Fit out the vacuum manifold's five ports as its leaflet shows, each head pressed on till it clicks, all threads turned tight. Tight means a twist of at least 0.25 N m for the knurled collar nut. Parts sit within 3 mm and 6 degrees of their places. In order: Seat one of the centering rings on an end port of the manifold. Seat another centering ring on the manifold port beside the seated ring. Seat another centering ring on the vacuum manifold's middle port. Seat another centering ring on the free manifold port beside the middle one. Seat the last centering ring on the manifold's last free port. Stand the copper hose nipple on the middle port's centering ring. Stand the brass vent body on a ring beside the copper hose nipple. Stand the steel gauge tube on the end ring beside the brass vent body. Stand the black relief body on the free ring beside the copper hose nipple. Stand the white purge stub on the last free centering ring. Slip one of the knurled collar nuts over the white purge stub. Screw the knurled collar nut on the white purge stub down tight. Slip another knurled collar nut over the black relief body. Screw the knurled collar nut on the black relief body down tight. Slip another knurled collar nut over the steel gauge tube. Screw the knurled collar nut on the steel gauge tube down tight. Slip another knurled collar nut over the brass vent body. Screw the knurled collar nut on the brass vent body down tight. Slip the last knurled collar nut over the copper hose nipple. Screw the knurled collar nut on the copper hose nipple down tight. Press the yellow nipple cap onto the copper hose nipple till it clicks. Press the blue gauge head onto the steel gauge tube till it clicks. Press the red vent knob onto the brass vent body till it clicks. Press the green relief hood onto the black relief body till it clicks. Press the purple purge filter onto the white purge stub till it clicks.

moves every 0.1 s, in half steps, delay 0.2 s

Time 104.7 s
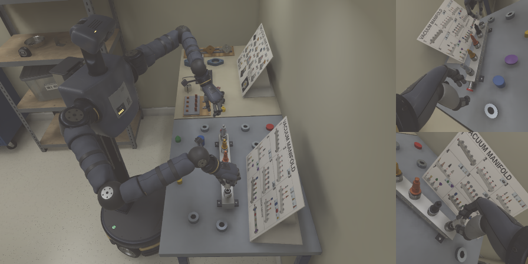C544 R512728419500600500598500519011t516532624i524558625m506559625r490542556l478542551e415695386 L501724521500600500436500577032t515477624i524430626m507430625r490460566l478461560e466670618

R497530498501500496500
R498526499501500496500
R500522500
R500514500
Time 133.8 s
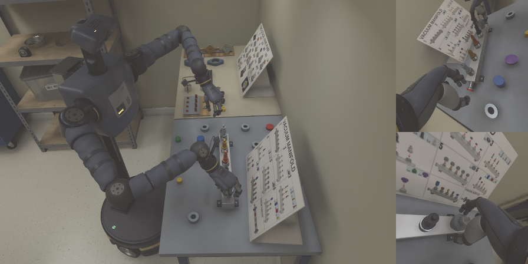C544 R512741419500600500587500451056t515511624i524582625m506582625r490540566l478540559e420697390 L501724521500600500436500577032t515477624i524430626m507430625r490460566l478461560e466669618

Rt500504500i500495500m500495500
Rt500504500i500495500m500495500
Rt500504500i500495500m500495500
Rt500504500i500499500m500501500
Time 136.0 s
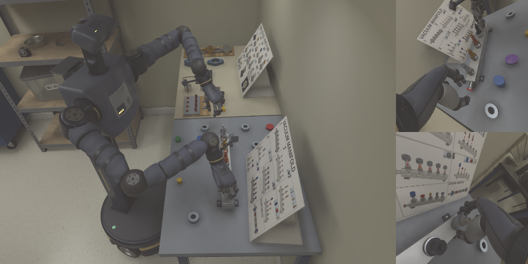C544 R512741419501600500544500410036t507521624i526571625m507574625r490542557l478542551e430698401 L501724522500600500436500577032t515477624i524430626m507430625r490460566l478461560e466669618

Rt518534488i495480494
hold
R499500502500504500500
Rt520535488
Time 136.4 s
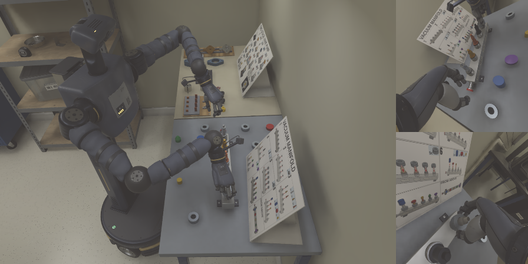C544 R512741419500600500529500404035t508521624i526571625m506572625r490543556l478542551e433699405 L501724521500600500436500577032t515477624i524430626m507430625r490460566l478461560e466669618

hold
Rt511518497i498490498m500491498
R499498502t494501499i501500500m500499500
Rt493499499i500502500m500501500
Rt495498499i500503500m500502499
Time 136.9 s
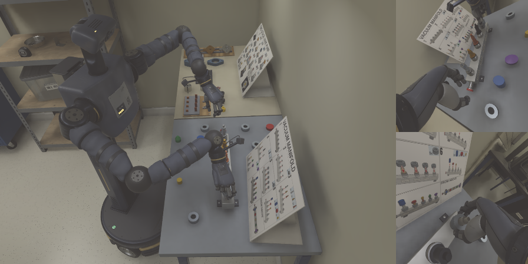C544 R512741419501600500528500404037t515520625i525572625m506572625r490543556l478542551e433699405 L501724521500600500436500577032t515477624i524430626m507430625r490460566l478461560e466669618

Rt497497500i499503500m500503500
Rt501495500i499505500m500505500r500499502l500499501
R500500500t504497501i499503500m500504500r500496504l501498505
Rt505499501i499501500m500501500r500499505l500499503
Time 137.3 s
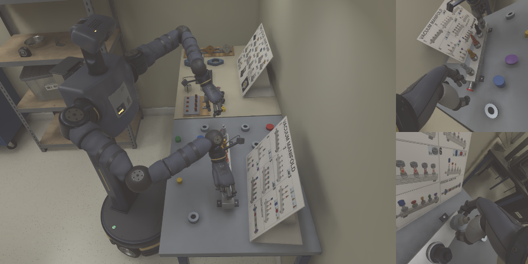C544 R512741419500600500527500404043t509518624i525576626m506576625r490543556l478542551e433699405 L501724522500600500436500577032t515477624i524430626m507430625r490460566l478461560e466669618

Rt504501500i499499500m500499500r500499503l501498503
Rt503501500r500501504l501498503
Rm500499500
Rr500501503l500500502
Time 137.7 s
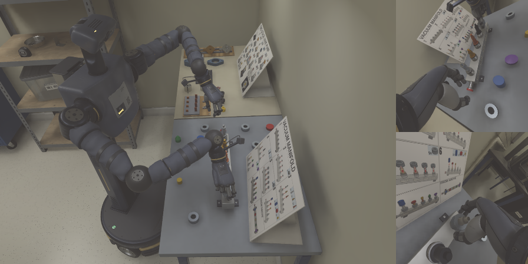C544 R512741419500600500527500404048t513515625i524578626m506578625r490541561l478540555e433699405 L501724521500600500436500577032t515477624i524430626m507430625r490460566l478461560e466669618

Rr500500502l500500501
R500486500t500494500i500506500m500506500l500500501
R500462500r500499501l500500501
R495438496500496500500r500499501
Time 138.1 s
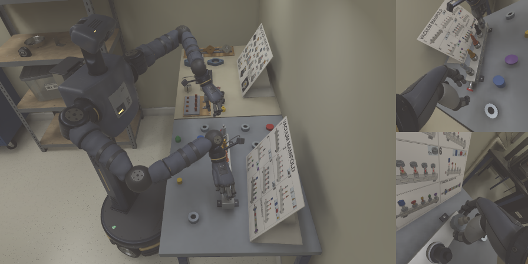C544 R512741419500600500527500404047t515516624i524578626m506578625r490541564l479539558e433699405 L501724521500600500436500577032t515477624i524430626m507430625r490460566l478461560e466669618

R488420493500492500500l500501501e495462476
R471434486500484500500e478466459
R455470476499472502500
R443502470499464502500
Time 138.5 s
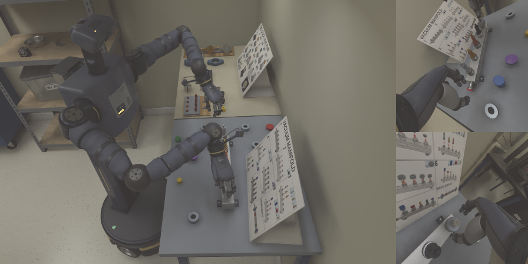C544 R511728418501600500530500405058t515510624i524583626m506583625r490540566l478539559e433693402 L501724522500600500436500577032t515477624i524430626m507430625r490460566l478461560e466669618

R440516467502462501500
R440524467502464501500
R441532468500464500500
R443540470500464500500
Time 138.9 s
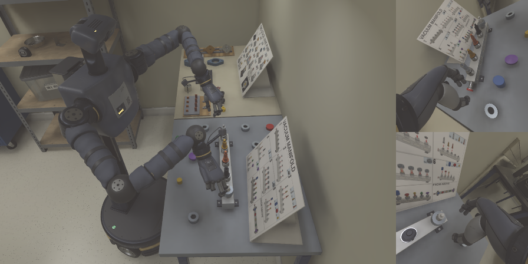C544 R499726412500600500552499415058t515510624i524583626m506583625r490540566l478539560e420693389 L501724521500600500436500577032t515477624i524430626m507430625r490460566l478461560e466669618

R441546468500464500500
R443554470500464500500
R444566471502466501500
R455568476502472501500
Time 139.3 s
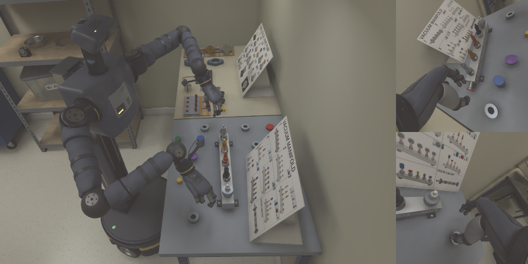C544 R487734405500600499574499432058t515510624i524583626m506583625r490540566l478539560e400695378 L501724522500600500436500577032t515477624i524430626m507430625r490460566l478461560e466669619

R469558484500480500500e448498489
R485540494501488498500
R495518496
R500504500500500500500
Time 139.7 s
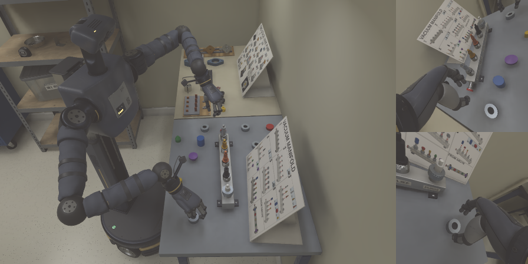C544 R477748400500600500586500450058t515510624i524583626m506583625r490540566l478539560e384695374 L501724521500600500436500577032t515477624i524430626m507430625r490460566l478461560e466669619

hold
hold
hold
hold
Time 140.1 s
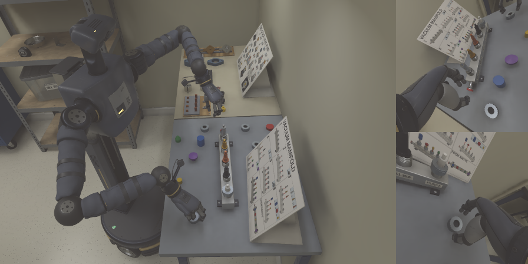C544 R476751400500600500587500451058t515510624i524583626m506583625r490540566l478539560e383696374 L501724521500600500436500577032t515477624i524430626m507430625r490460566l478461560e466669618

R502500501
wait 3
R498510499
R498522499
R500528500
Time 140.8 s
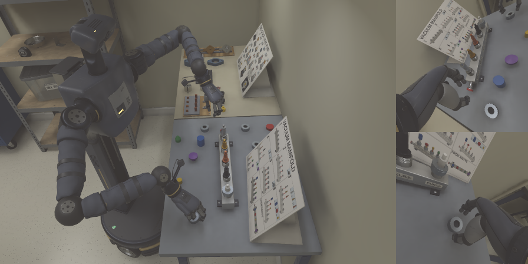C544 R476751400500600500587500451058t515510624i524583626m506583625r490540566l478539560e383696374 L501724521500600500436500577032t515477624i524430626m507430625r490460566l478461560e466669618

R501526498
R500520500
R499512502
R500506500
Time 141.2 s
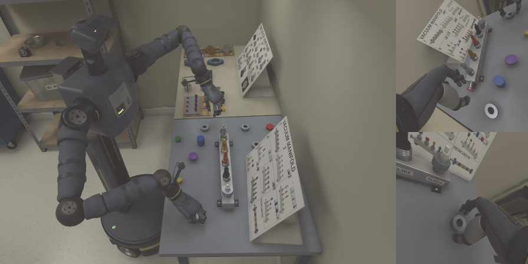C544 R476756400500600500587500451058t515510624i524583626m506583625r490540566l478539560e383698374 L501724521500600500436500577032t515477624i524430626m507430625r490460566l478461560e466669618

hold
hold
hold
Rt500505500i500495500m500495500
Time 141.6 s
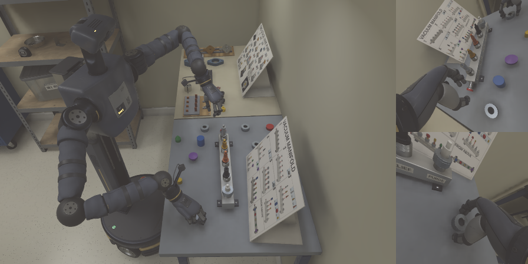C544 R476758400500600500587500451058t515510624i524583626m506583625r490540566l478539560e383699375 L501724521500600500436500577032t515477624i524430626m507430625r490460566l478461560e466669618

hold
Rt500505500m500495500
Rt500504500i500495500m500495500
Rt500504500i500495500m500495500
Rt500504500i500494500m500495500
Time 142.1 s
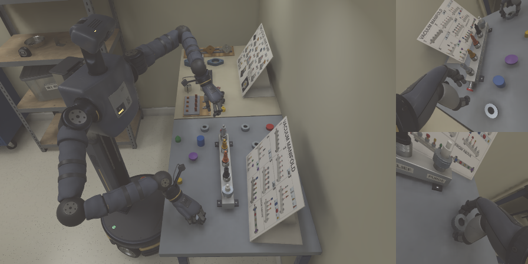C544 R476758400500600500587500451048t515515624i524579626m506578626r490540566l478539560e383699375 L501724521500600500436500577032t515477624i524430626m507430625r490460566l478461560e466669618

Rt500504500i500494500m500495500
Rt500499500i500494500m500499500
Rt501506499i500497499m500497499
Rt501514498i499496499m500495498r500500497l501500497
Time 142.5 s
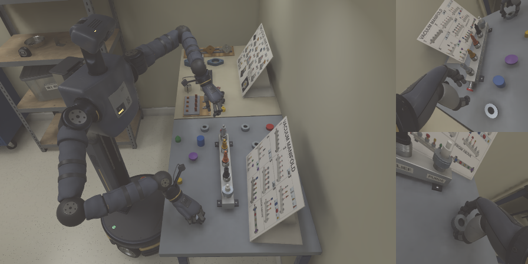C544 R476758400500600500587500451041t515517625i524573626m506573626r490540566l478539560e383699375 L501724521500600500436500577032t515477624i524430626m507430625r490460566l478461560e466669618

Rt501517497i499495499m500494498
Rt501513498i499495499r500500497
R500490500t501513497i499492498m500493498r500500497l501500498
R502476501500498500500t501513498l500500498
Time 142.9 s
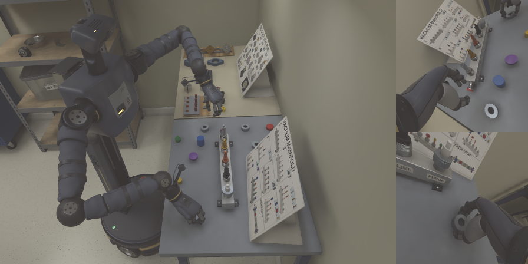C544 R476758400500600500587500451039t515519624i524573626m506573625r490540563l479539557e383699375 L501724521500600500436500577032t515477624i524430626m507430625r490460566l478461560e466669618

R507456508500494500500r500500497l500500498
R516436519500488500500t500514498m500493498r500500497l500500498
R527424530500482500500t500515497l500501498
R537422540502478501500t501516497r500501498l500501498e543476502
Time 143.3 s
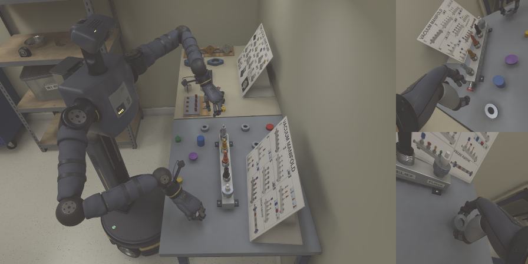C544 R477751401500600500589500454038t515518624i524572625m506572625r490540560l479539555e383697374 L501724521500600500436500577032t515477624i524430626m507430625r490460566l478461560e466669618

R546426549500476500500m500493498l500501498e555476506
R551434556500472500500r499501498
R554442558500470500500t501516497i499492499m500492498r499501499l500501499
R557446560500468500500t501517497l500501499
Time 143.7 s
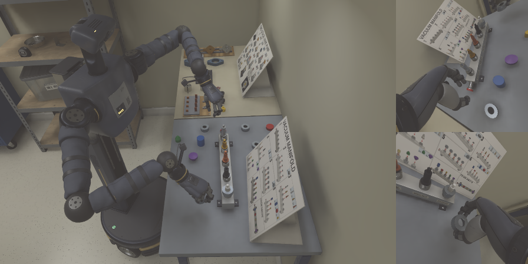C544 R486734411500600500595500470038t515519624i524572625m506572625r491541558l479541552e392692375 L501724521500600500436500577032t515477624i524430626m507430625r490460566l478461560e466669618

R559454564500468500500r500502499
R560460567500468500500
R560468567500468500500t501518497i499491498
R559476564501468498500
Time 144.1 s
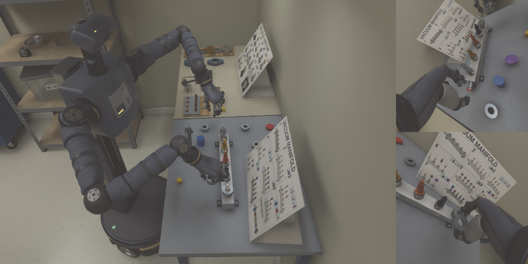C544 R499724424500600500600500494038t515519624i524572626m506572625r490542556l478542551e407690380 L501724521500600500436500577032t515477624i524430626m507430625r490460566l478461560e466670618

R549490554501472498500t501518496m500491497
R534506538501480498500
R519512522501490498500
Re505498504
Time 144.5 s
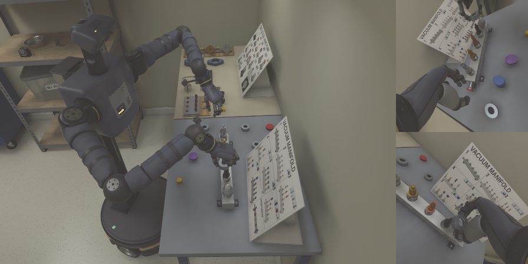C544 R511720437499600500599501516038t515519624i524572626m506572625r490543556l478542551e421688388 L501724522500600500436500577032t515477624i524430626m507430625r490460566l478461560e466670618

R500502500498500499500
hold
hold
R500516500
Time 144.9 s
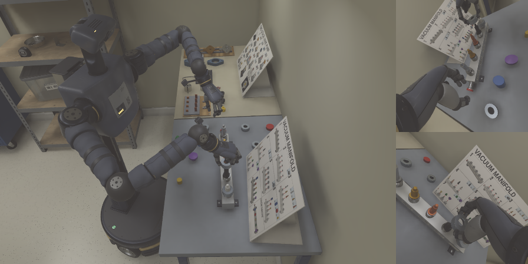C544 R512721439500600500598500519038t515519624i524572626m506572625r490543556l478542551e423688390 L501724521500600500436500577032t515477624i524430626m507430625r490460566l478461560e466669618

R501534498
R501548498
R500552500
R499550502
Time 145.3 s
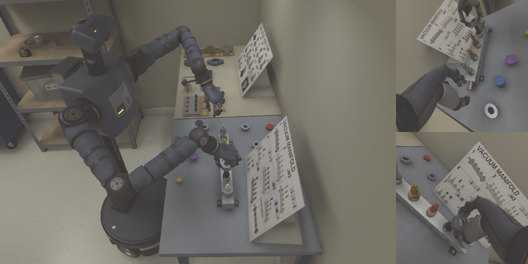C544 R512726439500600500598500519038t515519624i524572626m506572625r490543556l478542551e422690390 L501724522500600500436500577032t515477624i524430626m507430625r490460566l478461560e466669618

R500546500
R500538500
R498526499
R498512499501512498500
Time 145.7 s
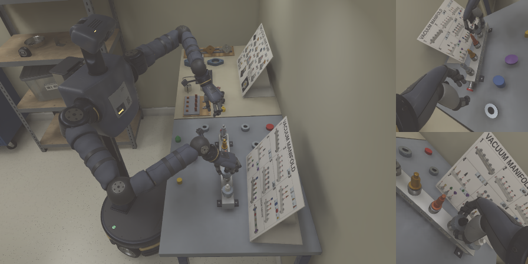C544 R512737439500600500598500519038t515519624i524572626m506572625r490543556l478542551e421695391 L501724522500600500436500577032t515477624i524430626m507430625r490460566l478461560e466669618

R500504500500524500500
R500500500500530500500
R500500500500532500500e510498507
R500500500500532500500
